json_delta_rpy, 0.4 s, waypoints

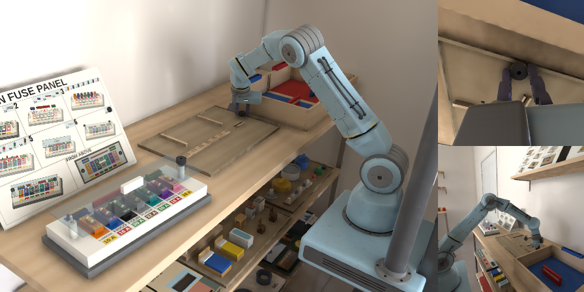R 641 -145 26, 13 -22 -97, -87 -50 0, 25. Base. Camera -170 1140 677, 50 -73 -47, -80 -59 5

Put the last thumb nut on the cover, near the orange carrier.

{"arm": {"position": {"x": 0.0, "y": 0.0, "z": 36.6}, "grip": 0.00}, "base": {"forward": 0.0, "left": 0.1, "turn_left": 0.0}}
